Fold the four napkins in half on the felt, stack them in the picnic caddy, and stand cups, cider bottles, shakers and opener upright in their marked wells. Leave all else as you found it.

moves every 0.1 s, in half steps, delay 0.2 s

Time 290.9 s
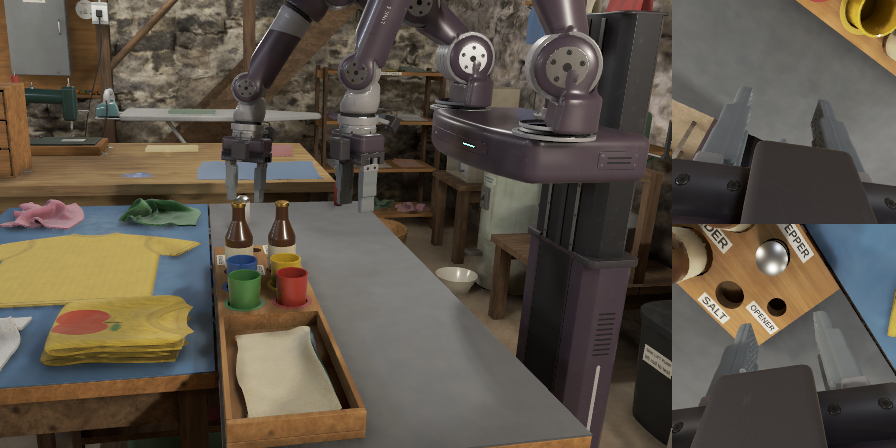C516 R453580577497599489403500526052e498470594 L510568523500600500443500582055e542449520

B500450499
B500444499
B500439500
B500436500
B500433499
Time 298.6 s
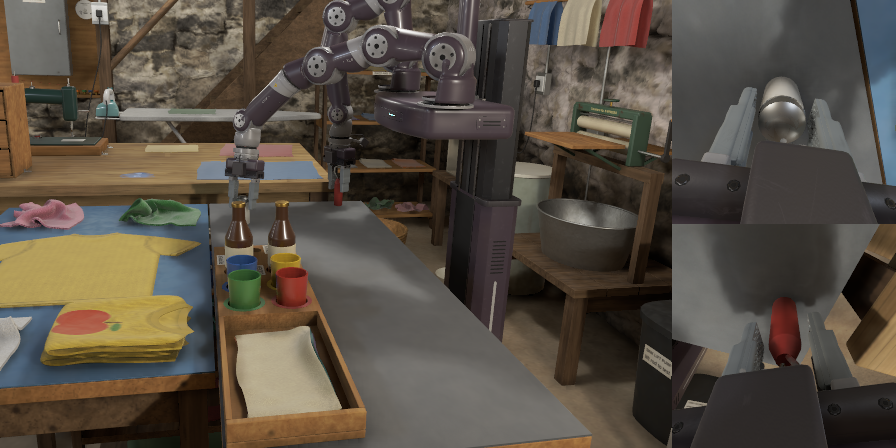C516 R502607721501600500432500573038e500480722 L437608662495598483404500529044e492511650

hold
R504498498500500500496 L502498499500500500496
hold
R502498499500500500496 L502498499500500500496
hold
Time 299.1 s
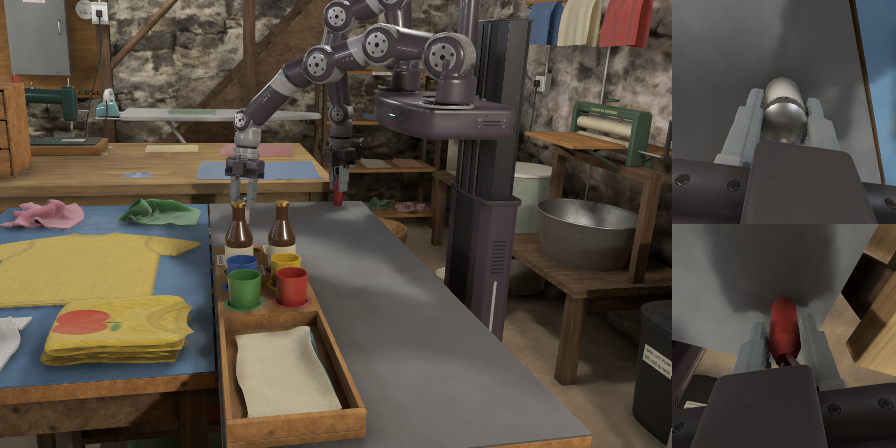C516 R502607721500600500432500573030e500480722 L437608662495598483404500529036e492511650

R501498497500500500496 L504498498500500500496
hold
R502498499500500500496
L502498499500500500505
R502498499500500500505
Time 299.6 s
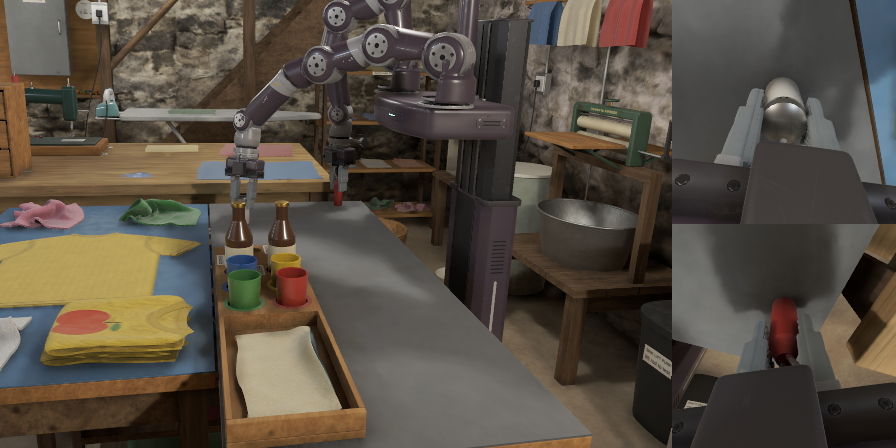C516 R502607721500600500432500573025e500480722 L437608662495598483404500529036e492511650

hold
hold
R501480497 L502478499
R496460497 L504458498
R487450496 L511448494
R475450491500502500500 L516446492
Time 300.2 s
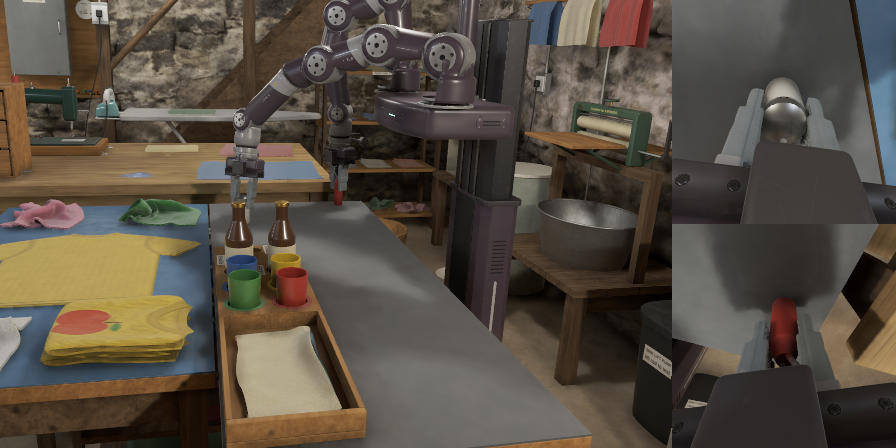C516 R501604721500600500432500573025e501476721 L437605662495598483404500529036e492507650

R455456487 L524452485
R440464484500498500500e480470483 L534462478e504470495
R436472486e484482483 L538474473
R439480487 L542482471
R446488488 L542488471
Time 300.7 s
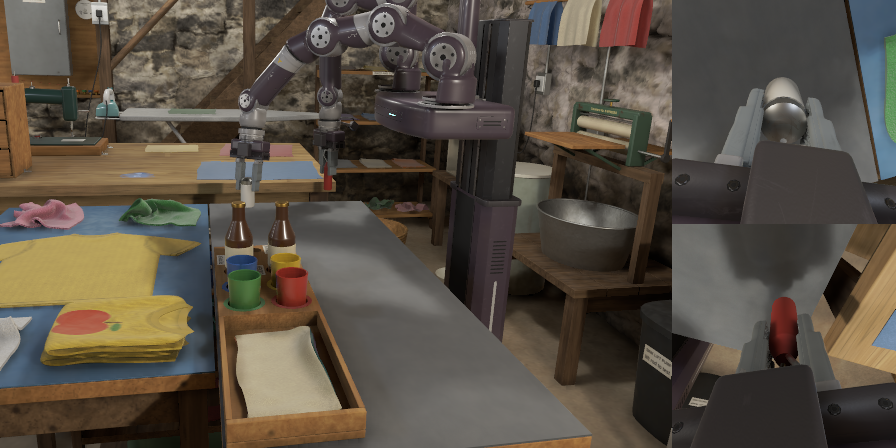C516 R490593718501600500432501573025e500466716 L442594658495598483404500529036e496491647

R457492486 L536492474
R475496491 L522496486
L509498495
L502498499
hold
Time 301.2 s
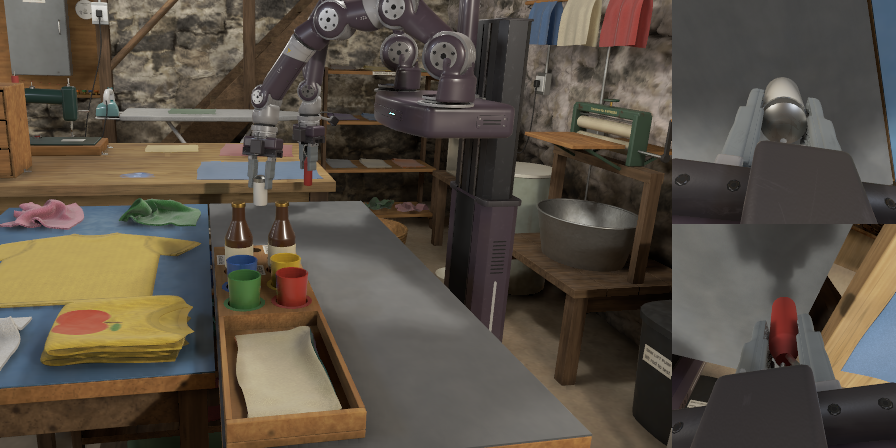C516 R478591716501600500431500573025e497466714 L451592652495598483404500529036e498485645

hold
hold
hold
L501498497
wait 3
B500503500
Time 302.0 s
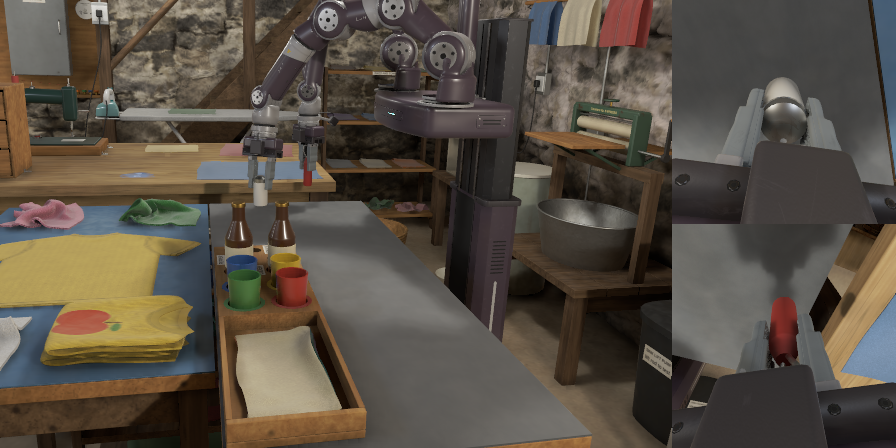C516 R478591716500600500431500573025e497466714 L450592652495598483404500529036e498485645

B500511500
B499523500
B498535500
R504494491 L504496491503500501500 B498545500
B498553500
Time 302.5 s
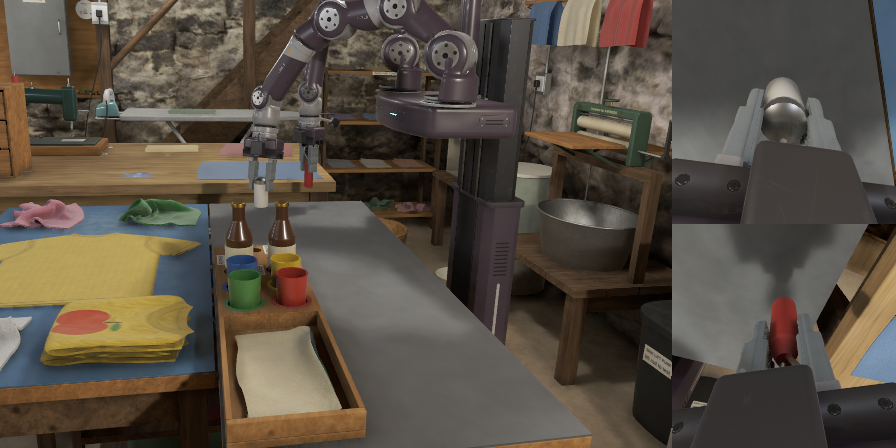C516 R480591708500600500432501573025e500466705 L452592644495598483404500529036e501485636

B498559500
B498562500
B498563500
B498562500
B498558500
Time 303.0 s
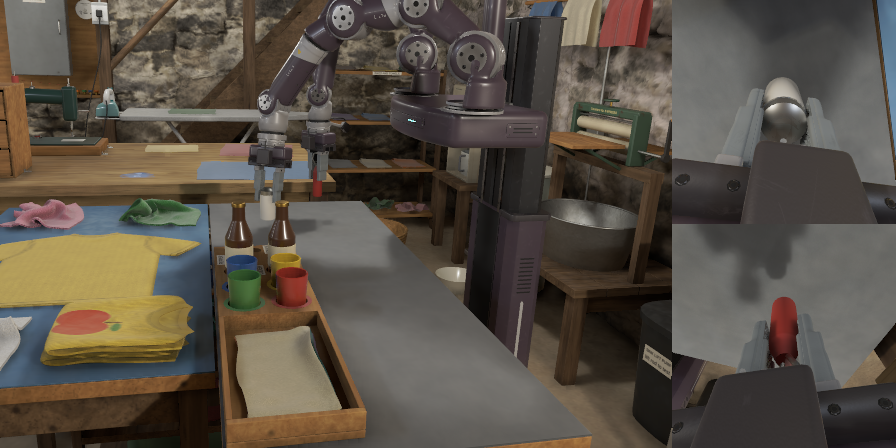C516 R489590676500600500431500573025e508466674 L461592612495598484404500529036e509485605

B498552501
B498545501
B498534500
B499523500
B500511500
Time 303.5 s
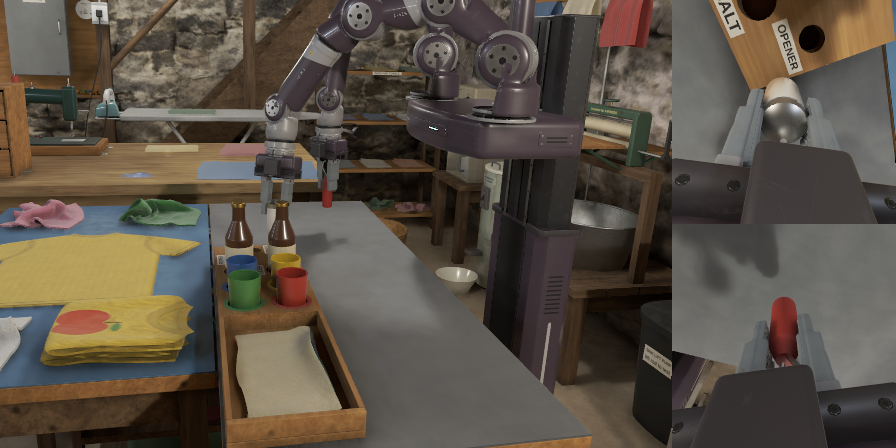C516 R496590649500600501431500573025e515466648 L468592585495599484404500529036e516485579

hold
hold
hold
hold
hold
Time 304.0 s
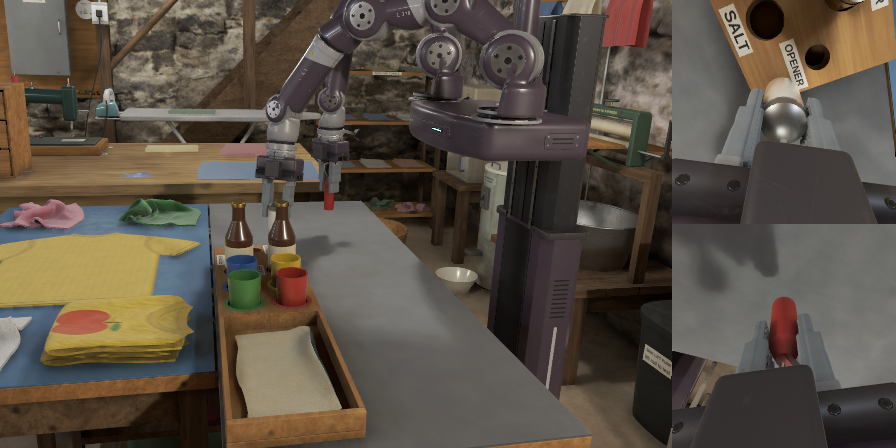C516 R496591648500600500431500573025e516466645 L469592584495598483404500529036e517485576

hold
hold
hold
hold
hold
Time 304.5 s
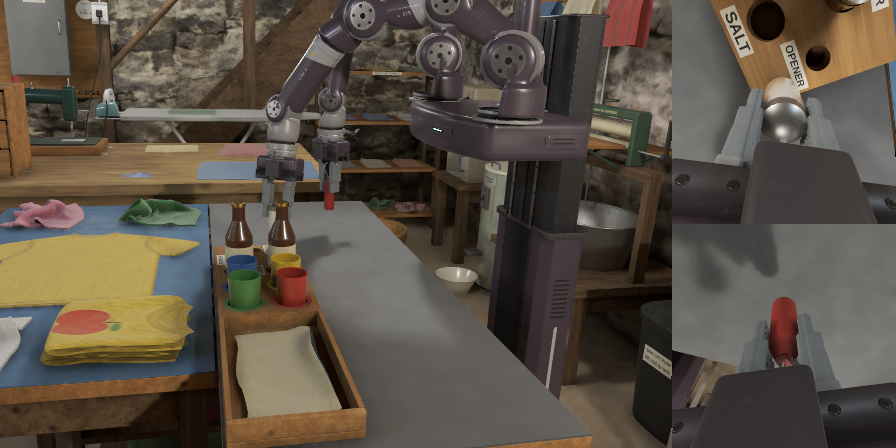C516 R497591647500600500431500573025e516466645 L469592584495598483404500529036e517485576

L502498486
L502498474
L503500467
L505504461
L505506459
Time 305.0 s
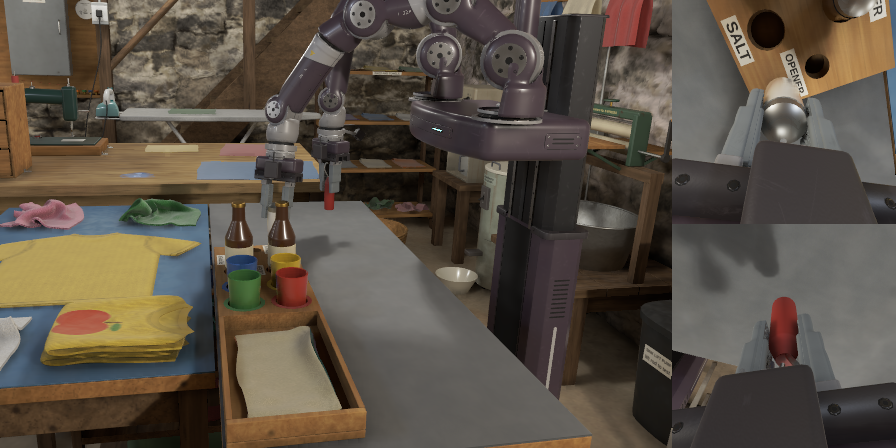C516 R497590647500600500431500573025e516466645 L469592579495599484404500529036e516484574

L505506459
L506508461
L509510466
L509510470
L508510476
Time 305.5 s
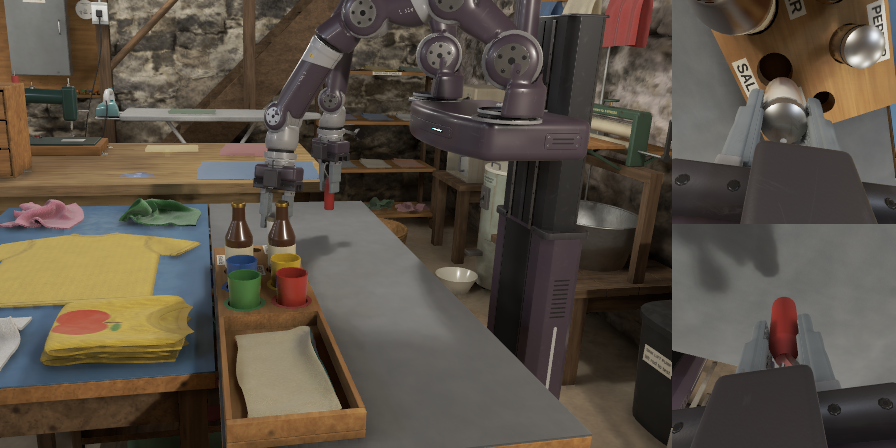C516 R497590647500600500431500573025e516466645 L470595569495599484404500529036e515484568

L506506486
L504500495
hold
hold
hold
hold
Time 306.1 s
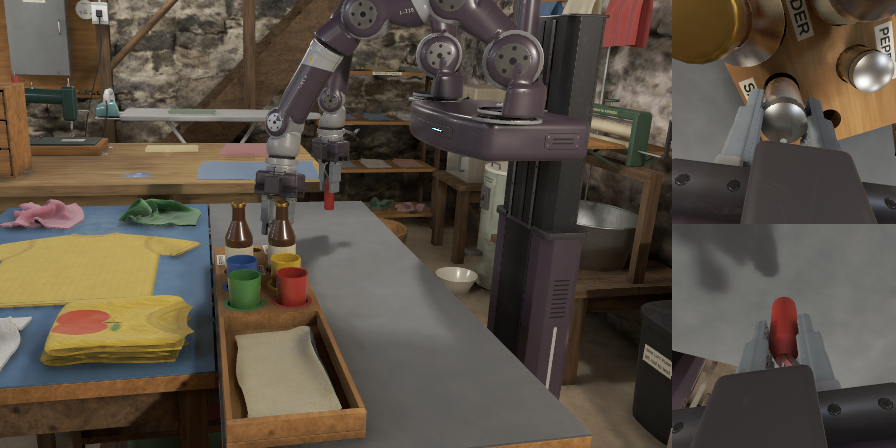C516 R497590647500600500431500573025e516466645 L471596565495598483404500529036e515485566

L502502499
L502506499
L502508499
L504508498
L504508498
L502506499
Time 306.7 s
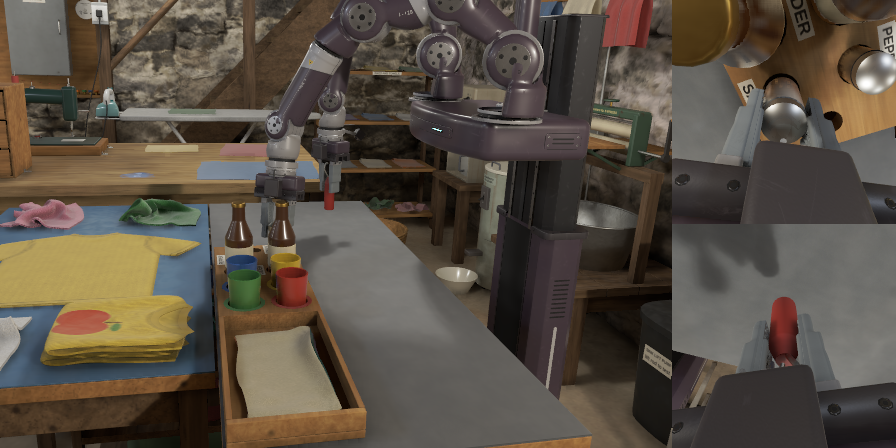C516 R497590647500600500431500573025e516466645 L471599565495598483404500529036e515486566

hold
hold
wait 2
L504506498
L502512499
L502514499
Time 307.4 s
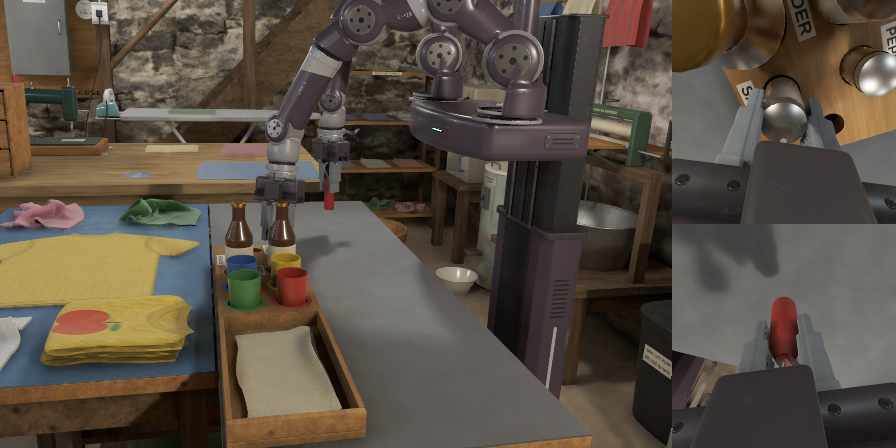C516 R497590647500600500431500573025e516466645 L471600565495598483404500529036e514488566

L502512499
L502514499
L502512499
L502506499
hold
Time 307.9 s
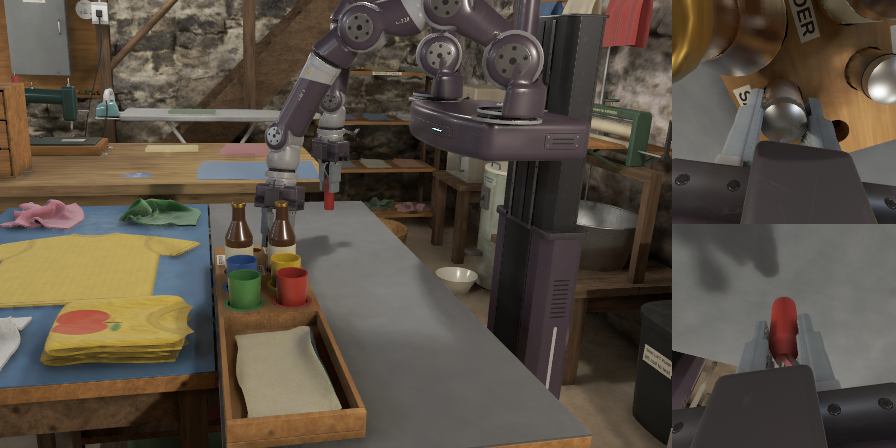C516 R497590647500600500431500573025e516466645 L471604565495598483404500529036e514492566

hold
hold
hold
L504498498500500500516
hold
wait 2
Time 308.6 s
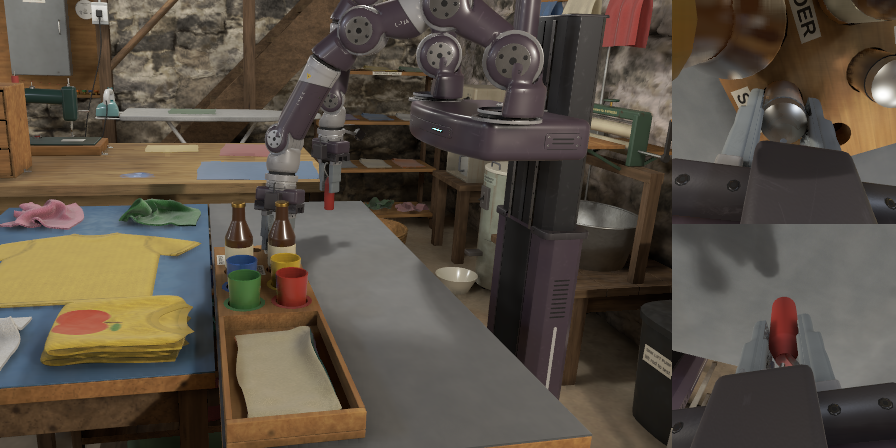C516 R497590647500600500431500573025e516466645 L471605565495598483404500529052e514492566

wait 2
L502482499
L501464502
L501452502
L503446501
L507446505
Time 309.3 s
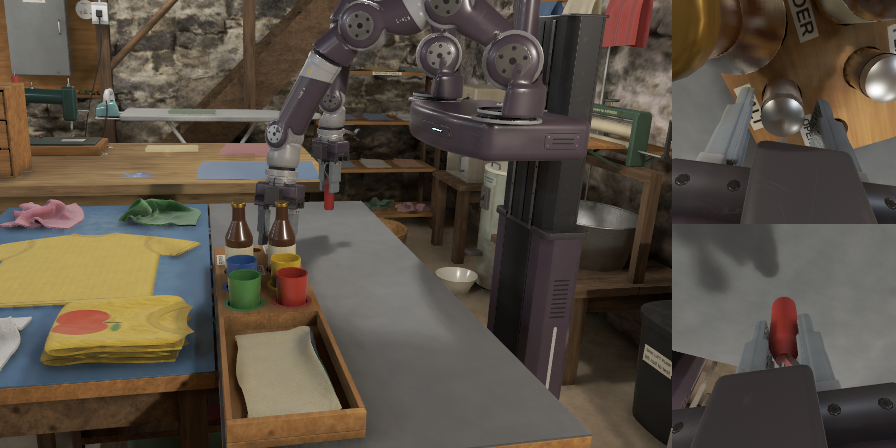C516 R497591647500600500431500573025e516466645 L471600566495598483404500529052e515486566

L512450510502500499500
L515456510504500498500
L517464511
L513480507
hold
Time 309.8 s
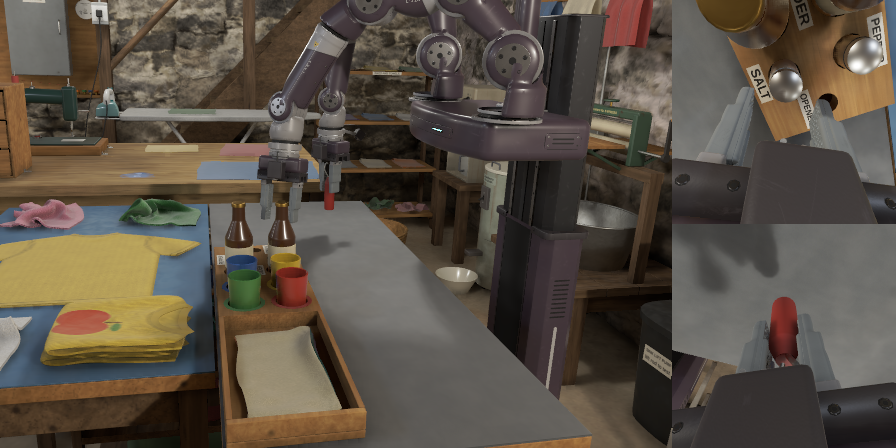C516 R497590647500600500431500573025e516466645 L473587568495599485404500529052e519475567

L502498499
hold
R501498497 L504496500
R494498489 L521484501502502499500
R486498482 L535470502504506498500
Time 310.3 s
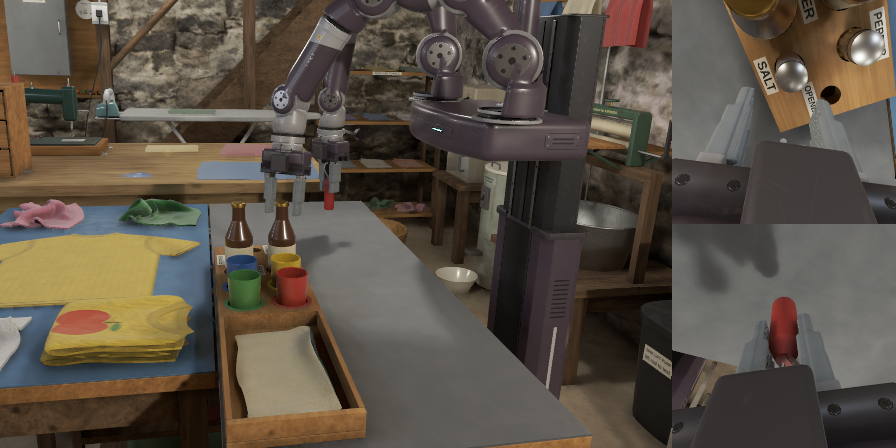C516 R496591647500600500431500573025e516466645 L474585569495599485404500529052e519474567

R482496478 L544464502504508498500
R480498474 L547464503504506500500
R477498469 L548466502505506497500
R473498465 L547468500505508497504
R469498458 L549472495504514495500
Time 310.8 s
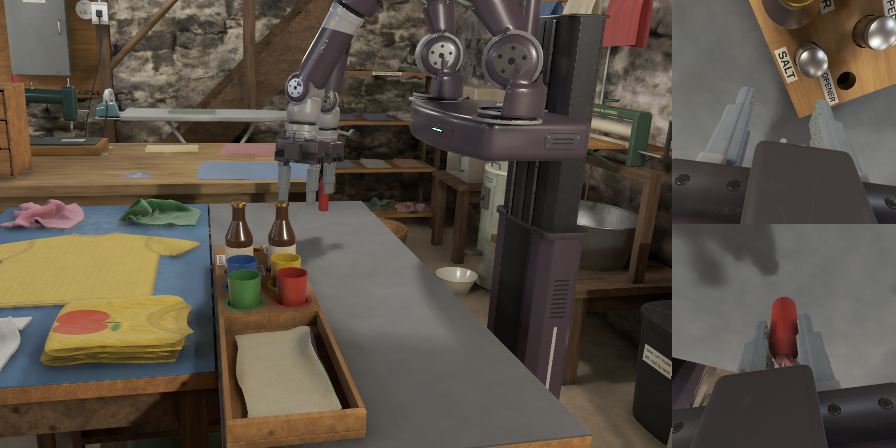C516 R492591642501600500431500573025e513467641 L484577570495599488406499534052e527463566

R465498451 L553474488503518496510
R461498443 L557476475503516496500
R457498435 L559478462503514496516
R453500428 L559478453505512497500
R454500425 L556482448505510497505
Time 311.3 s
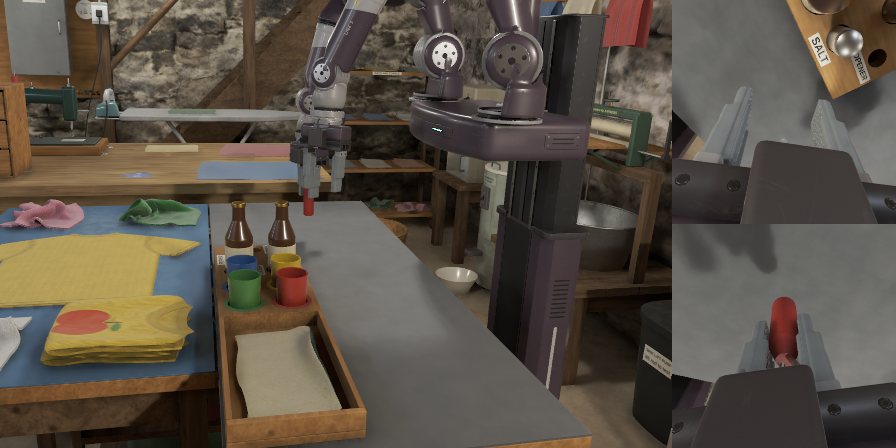C516 R481591629501600501431500573025e509470632 L497570566496600492412500547068e537453561

R457500423 L549486447503510496500
R459500422 L544486450501512497506
R462500423 L537488454501514497500
R466500426 L531490456501514497504
R469502428 L528492458501512497500
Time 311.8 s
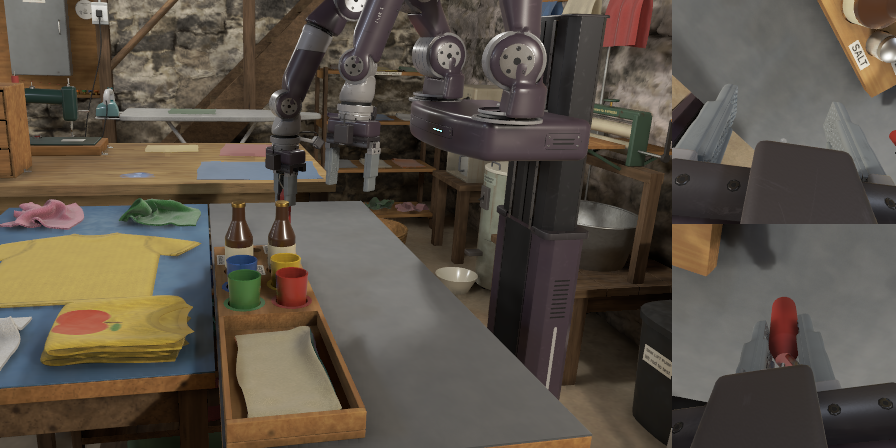C516 R469591607501600501431500573025e505477620 L511566553497600496418499557079e545446552

R474502433 L524492460501512497504
R478502437 L522494459501510497500
R482502444 L522496459501508497504
R483504450 L523496461501508497500
R486508456 L521496462501510497503
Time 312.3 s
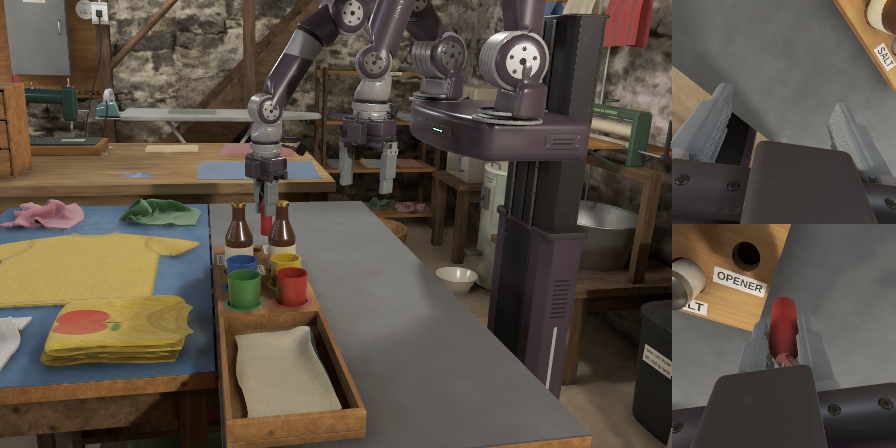C516 R462592588501600501431500573025e502484610 L517564541498600499424500565091e548444545

R489512461 L519498458501512497500
R491516466 L517500459502512499500
R497510481 L512500476500508500500
hold
hold
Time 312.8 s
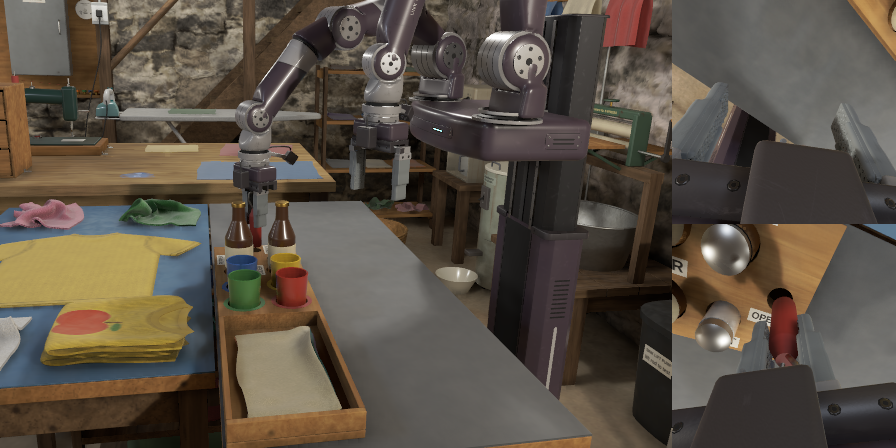C516 R458596577501600501431500573025e501492604 L522564530500600501431499573094e550443539

R502498504
hold
hold
R501498502 L501498502
R500498504
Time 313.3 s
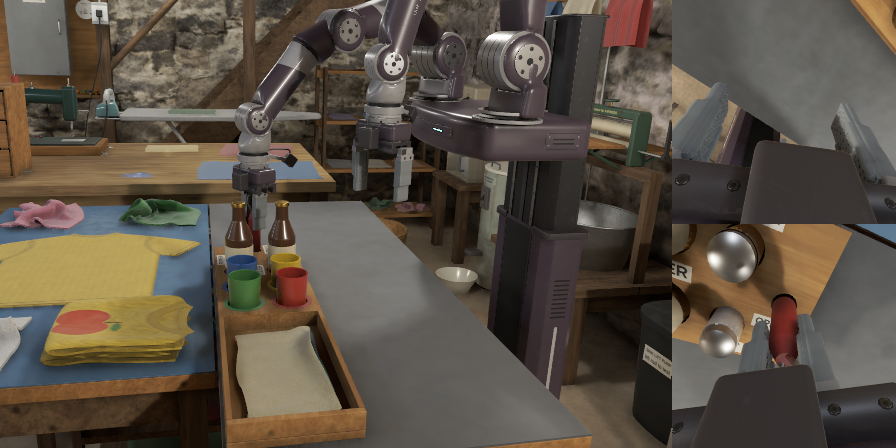C516 R458596577500600500431500573025e501492604 L522564530500600500432500573094e550443539

L502498504
hold
hold
hold
R503504501
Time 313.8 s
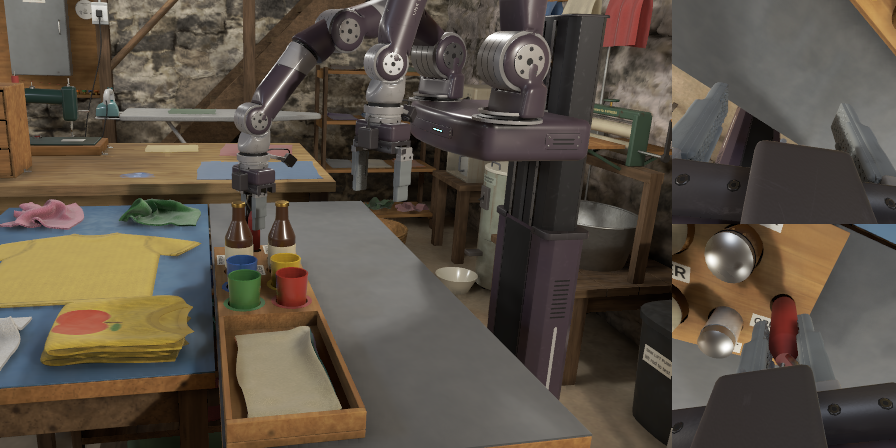C516 R458596577500600500431500573025e501492604 L522564531500600500432500573094e550443540

R503510501
R501510502
R501510502
hold
hold
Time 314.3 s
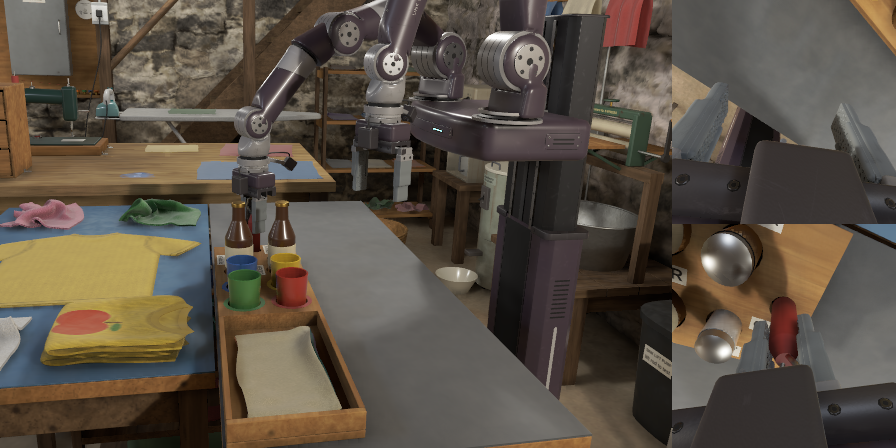C516 R458598577500600500431500573025e501494604 L522564530500600500432500573094e550443540

hold
hold
R501504502
R501512502
R501514502
R501514502
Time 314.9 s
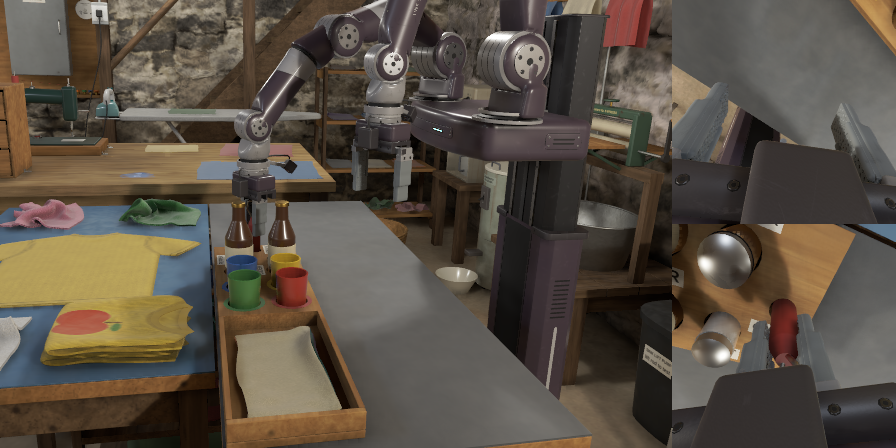C516 R458600577500600500431500573025e500495604 L522564530500600500432500573094e550443540

R503514501
R504512503
R504506503
R501500502
hold
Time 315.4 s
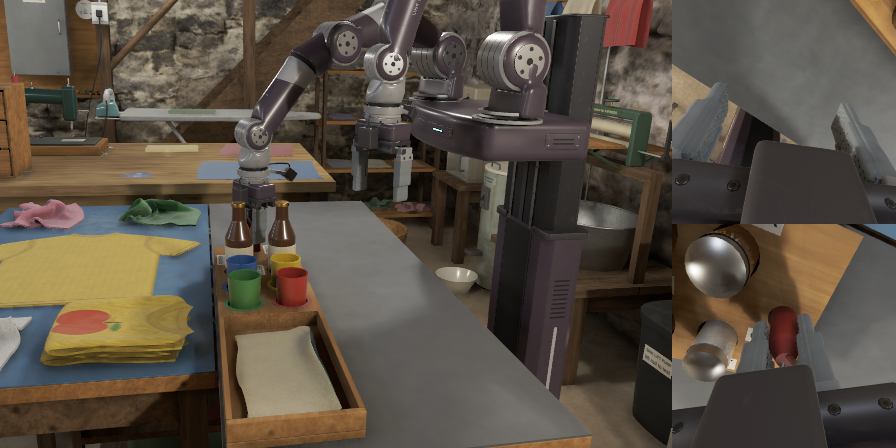C516 R458604577500600500431500573025e500498604 L522564530500600500432500573094e550443540

hold
R501500502500502500519
hold
hold
hold
hold
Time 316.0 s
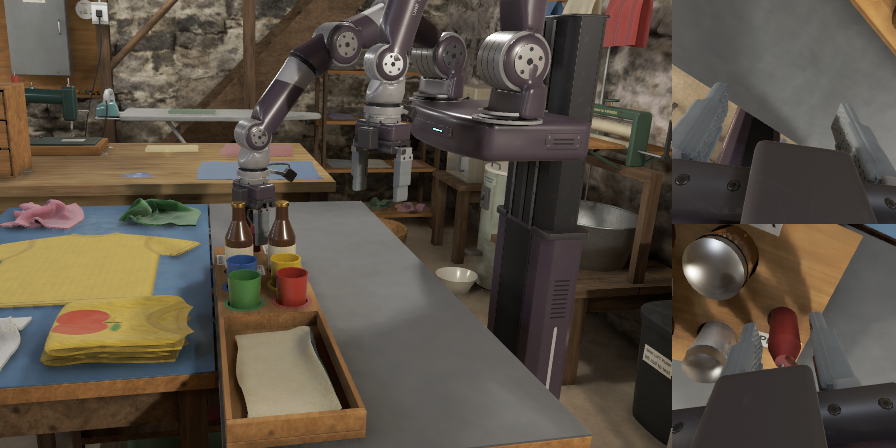C516 R458604577501600500432500573044e500498604 L522564530500600500432500573094e550443540

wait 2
R501476502
R501454502
R503444501
R503442501
R501434502
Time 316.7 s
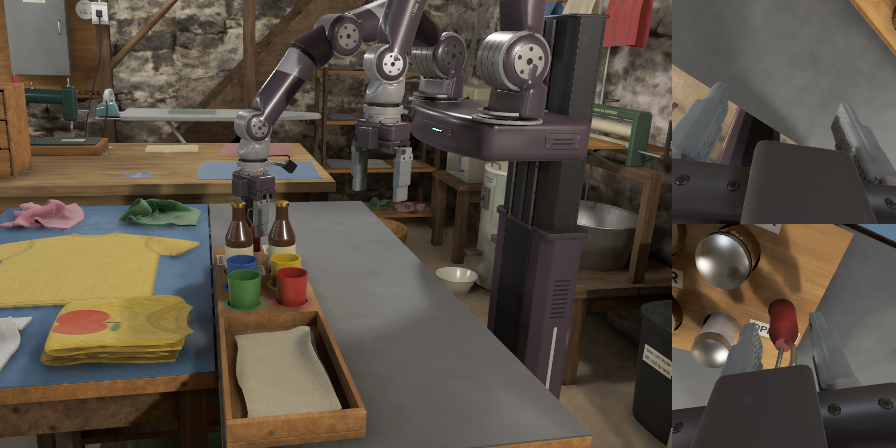C516 R458596577500600500432500573044e501492604 L522564530500600500432500573094e550443540

R502430504500500500506
R506432508
R514438518500502500517
R528444540500504500500
R542452564502508499527
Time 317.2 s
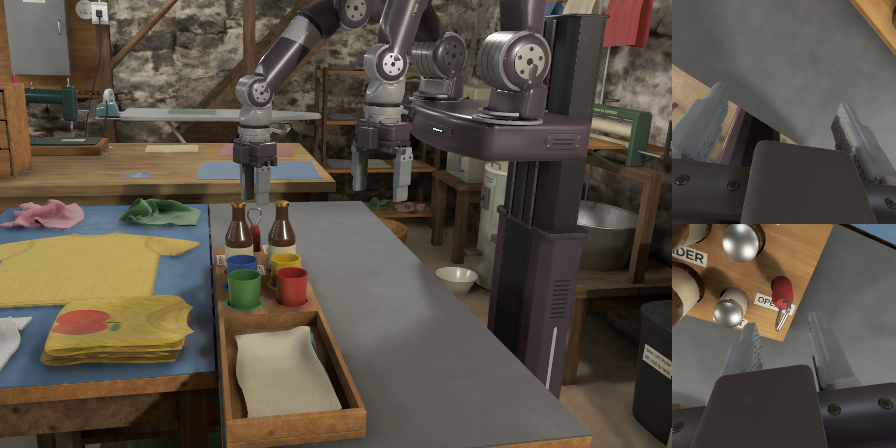C516 R459578579499600500432500574044e505477607 L522564530500600500432500573094e550443540

R553460576502510499500e539442545
R559468582501512497506e542448550
R557476579501510497500 L501498502
R551480572502508499505
R550484566502508499500
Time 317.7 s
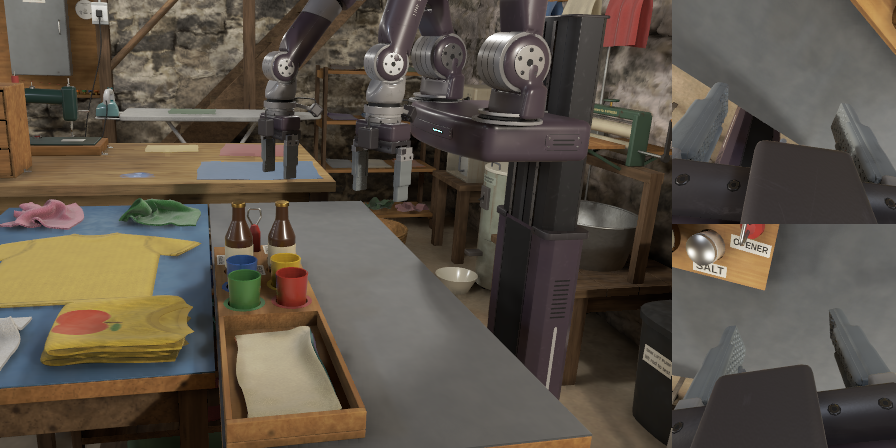C516 R472568599500600500439500579077e515461620 L522564531500600500432500573094e550444540

R550486564502508499505
R549488563502508499500
R546490557502510499504
R543494552501510497500
R539496549499510498503
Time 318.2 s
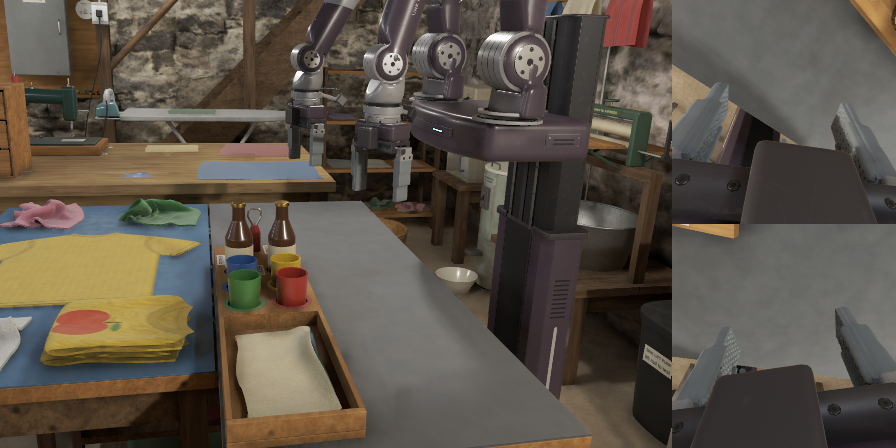C516 R485565616499600500446500584091e525452629 L522564531500600500432500573094e550444540

R538496546500510500500e515480519 Le501500502
R533496541502510499500e506480515 Le503500501
R520498526e502488508
R509500509
hold
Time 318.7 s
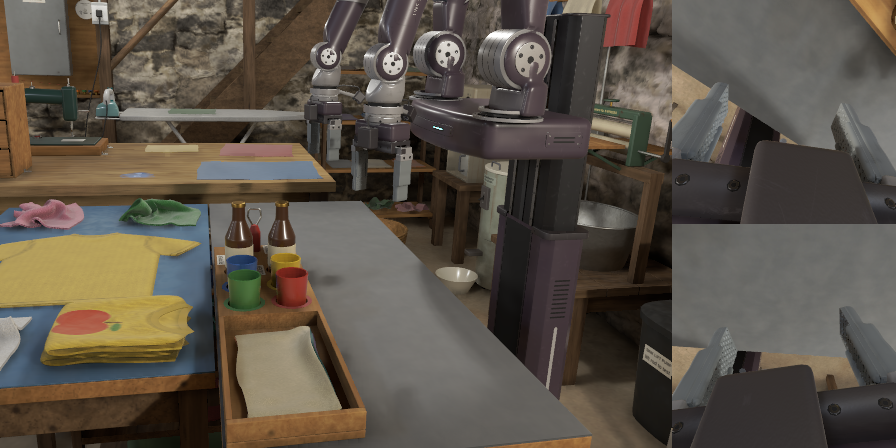C516 R493564626500600500453500588094e529448635 L522564531500600500432500573094e550444540

hold
hold
hold
hold
hold
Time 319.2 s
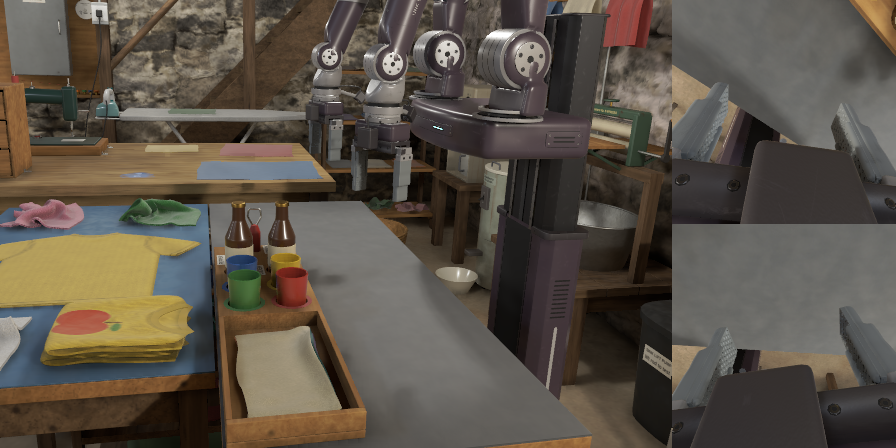C516 R494564626500600500453500588094e529448635 L522564531500600500432500573094e550444540

hold
hold
hold
hold
hold
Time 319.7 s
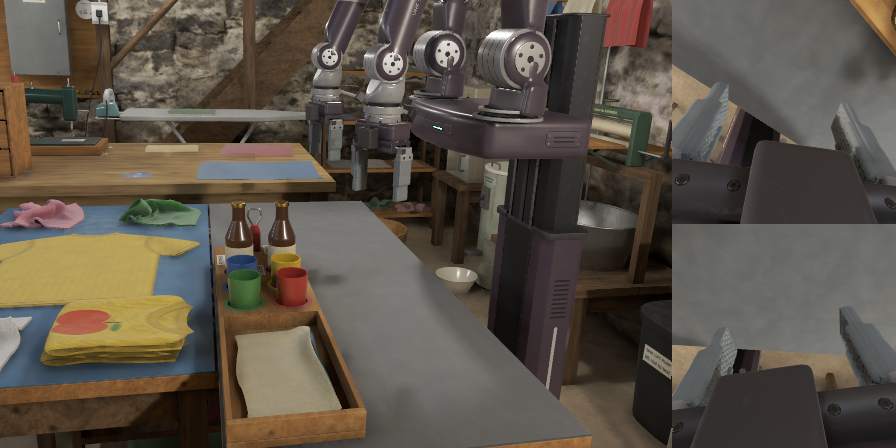C516 R494564626500600500453500588094e529448635 L522564531500600500432500573094e550444540

done
